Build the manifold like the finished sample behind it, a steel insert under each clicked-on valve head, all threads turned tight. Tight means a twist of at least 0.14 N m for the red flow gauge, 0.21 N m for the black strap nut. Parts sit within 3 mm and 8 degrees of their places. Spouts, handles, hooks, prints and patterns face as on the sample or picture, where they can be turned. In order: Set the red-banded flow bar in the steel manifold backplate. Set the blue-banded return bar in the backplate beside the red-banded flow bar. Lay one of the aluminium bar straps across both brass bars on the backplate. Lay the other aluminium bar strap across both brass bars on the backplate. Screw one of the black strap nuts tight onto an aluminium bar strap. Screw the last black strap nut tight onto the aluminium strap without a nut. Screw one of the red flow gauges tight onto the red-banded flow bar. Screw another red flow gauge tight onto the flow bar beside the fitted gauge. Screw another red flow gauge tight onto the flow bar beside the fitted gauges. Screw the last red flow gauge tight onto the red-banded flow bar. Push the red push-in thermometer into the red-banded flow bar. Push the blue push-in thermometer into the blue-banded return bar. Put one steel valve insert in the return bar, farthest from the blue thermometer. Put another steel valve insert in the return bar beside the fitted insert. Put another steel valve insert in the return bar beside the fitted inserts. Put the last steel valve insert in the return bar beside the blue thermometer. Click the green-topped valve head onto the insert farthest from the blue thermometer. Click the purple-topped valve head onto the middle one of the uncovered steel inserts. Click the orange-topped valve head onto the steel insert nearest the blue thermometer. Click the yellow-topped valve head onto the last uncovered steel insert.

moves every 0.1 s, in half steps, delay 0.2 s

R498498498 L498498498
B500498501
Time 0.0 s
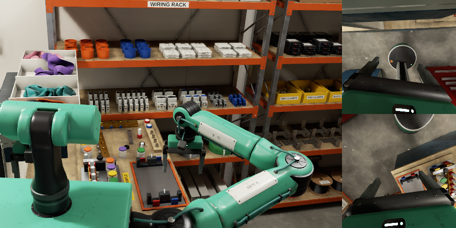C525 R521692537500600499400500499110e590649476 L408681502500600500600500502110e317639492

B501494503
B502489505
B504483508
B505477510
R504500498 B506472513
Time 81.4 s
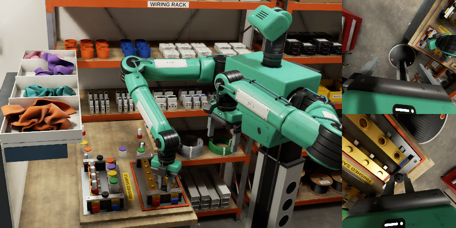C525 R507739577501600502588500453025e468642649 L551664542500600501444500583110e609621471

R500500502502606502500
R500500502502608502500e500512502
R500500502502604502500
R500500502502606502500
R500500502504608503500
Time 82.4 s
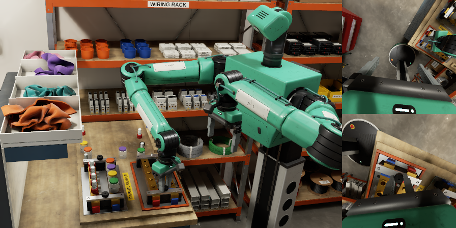C525 R507739577501600501417501444025e467651654 L551664542500600501444500583110e609621471

R501500504502606500500
R502500502502606500500e502518502
R502500502502606500500
R502500502502606500500
R502500502502606500500
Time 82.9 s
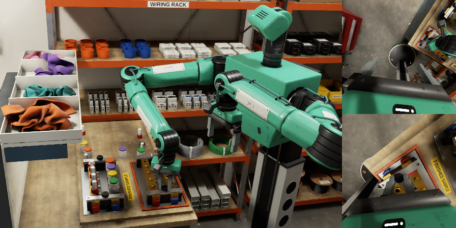C525 R507739577501600501407500538025e467655656 L551664542500600501444500583110e609621471

R502500502502606500500e502516502
R502500502502606500500
R502500502502606500500
R502500502502608500500
R502500502502606500500e504518501
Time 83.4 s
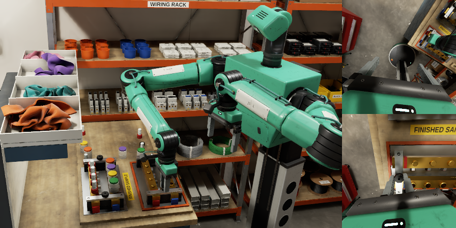C525 R506740577501600501470499595025e468660657 L551664542500600501444500583110e609621471

R502500502502606500500
R502500502504600501500
R502500502504562501500
R502500502502522500500
hold
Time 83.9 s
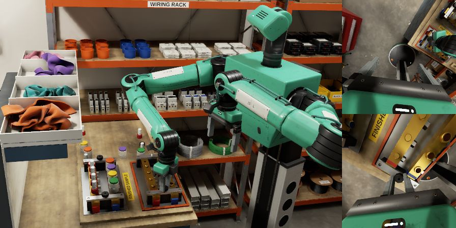C525 R506740577500600501567499575025e469666659 L551664542500600500444500583110e609621471

hold
R502500500500500500510
R502500500500500500509
hold
hold
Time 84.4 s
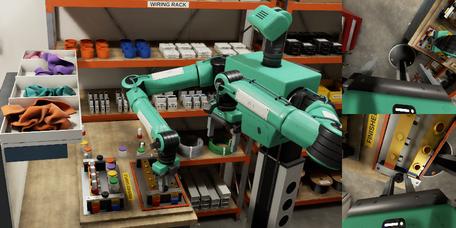C525 R507740577500600501570499572035e469666659 L551664542500600500444500583110e609621471

R502496502500492500500
R502498502500456500500
R502498502500418500500
R502498502500400498500e496474489
R502498502500394498500
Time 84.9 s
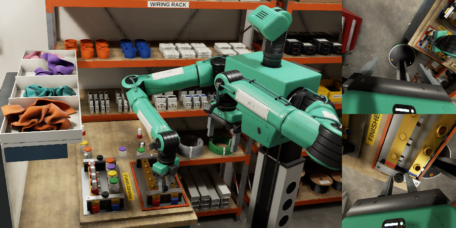C525 R507740577500600501552499585034e469665659 L551664542500600500444500583110e609621471

R500498502500394500500
R502498502500394500500
R502498502498396500500e497476491
R502498500498394498500
R502498502500394498500
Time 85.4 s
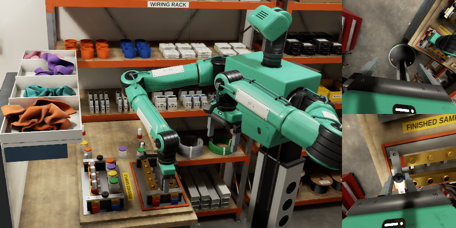C525 R507740577500600502459498591034e468658656 L551664542500600500444500583110e609621471

R502500502500394500500
R500498502498394500500
R500498502498394498500e499478492
R502498502500394498500
R502498502500394500500
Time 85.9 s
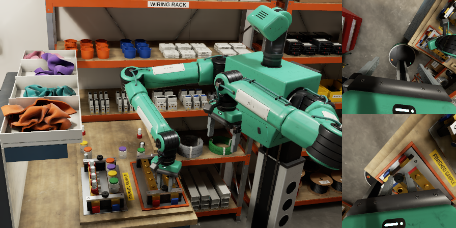C525 R507740577500600502403500526034e467655655 L551664542500600500444500583110e609621471

R502500502500396500500
R500498500498396498500
R502498502498394498500e502480488
R502498502500394500500
R502498500500394500500
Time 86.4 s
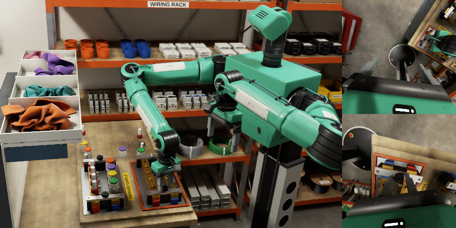C525 R506740577501600502432502427034e467648653 L551664542500600501444500583110e609621471

R502500502500394498500
R502498502498394498500
R500498502498396498500
R500498502500394500500e502484488
R502498502500402500500
